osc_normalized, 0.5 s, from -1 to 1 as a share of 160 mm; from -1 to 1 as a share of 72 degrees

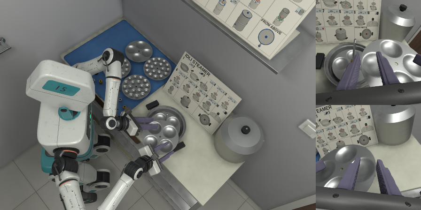R 525 -166 1090, 66 52 -54, 41 -85 -33, 39. L 459 -29 1087, 81 21 -54, 43 -84 32, 39. Base. Camera 362 -607 2394, 9 46 -88, 100 -7 6

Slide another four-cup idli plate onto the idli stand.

[0.000, 0.000, 0.000, 0.000, 0.000, 0.000, 0.41, 0.000, 0.000, 0.000, 0.000, 0.000, 0.000, 0.41, 0.000, 0.000, -0.008]
